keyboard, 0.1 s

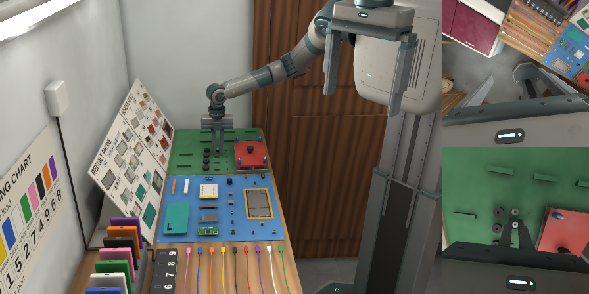R -25 831 1562, 0 100 0, 100 0 1, 16. L 253 281 736, 0 100 0, -62 0 79, 128. Base. Camera 843, -1 46 89, 100 2 0

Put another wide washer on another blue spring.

R> d2 r16 w1 e2 x16
